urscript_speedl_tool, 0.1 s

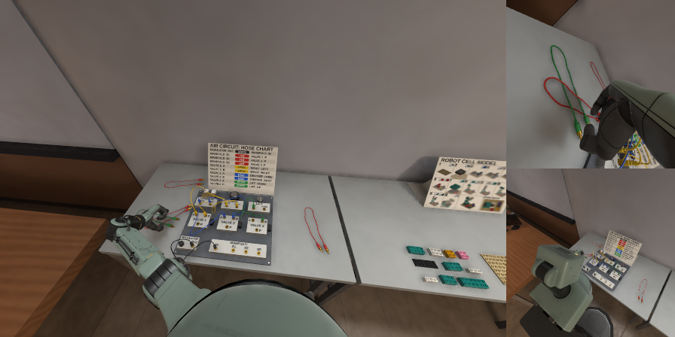R -461 838 465, 39 91 13, -20 -6 98, 11, tips 22 35 129, 23 78 130, 8 52 90, -13 48 80. Base. Head 3 44. Camera 889, 0 70 72, 100 0 0

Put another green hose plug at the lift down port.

speedl(in_tool([-0.008, -0.002, 0.043, 0.00, 0.00, 0.00]), a=5)
rq_move(231)
set_thumb([0.000, 0.000, 0.000])
set_index([0.000, 0.000, 0.000])
set_middle([0.000, 0.000, 0.000])
set_ring([0.000, 0.000, 0.000])
set_base([0.000, 0.000, 0.00])
set_head([0.00, 0.00])
